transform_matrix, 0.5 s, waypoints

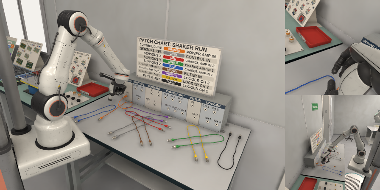R 499 305 86, -21 24 -95, 61 79 7, 7, tips 24 46 154, 25 87 156, 9 62 105, -14 57 94, -31 55 85. Base. Camera -87 -875 705, 54 74 -41, 82 -58 3
matrix: -0.761 0.613 -0.212 0.499 0.566 0.787 0.244 0.305 0.316 0.066 -0.946 0.086; gripper: 0.007; thumb: 0.024 0.046 0.154; index: 0.025 0.087 0.156; middle: 0.009 0.062 0.105; ring: -0.014 0.057 0.094; little: -0.031 0.055 0.085
base: 0.000 0.000 0.000

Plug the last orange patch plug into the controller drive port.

matrix: -0.970 -0.016 -0.244 0.449 -0.031 0.998 0.058 0.255 0.243 0.064 -0.968 0.073; index: 0.026 0.087 0.156; middle: 0.009 0.062 0.106; ring: -0.014 0.057 0.093; little: -0.031 0.056 0.084
